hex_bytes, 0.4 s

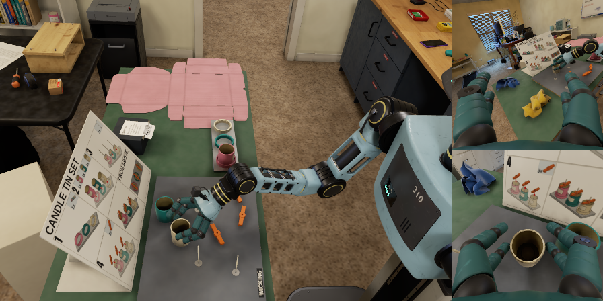R -92 842 555, -77 53 -36, -43 0 90, 59, tips 19 -38 131, 19 37 131, -19 38 131, -19 -38 131. L 171 634 175, -83 16 53, 55 24 80, 112, tips 19 66 131, 19 -66 131, -19 -66 131, -19 66 131. Base. Camera 920, 3 70 71, 100 -5 0

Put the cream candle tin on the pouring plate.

80080080080080080094780082F8018007D68018007CA801800837801800800800800800800000800800800800800800800800800800800800800800800
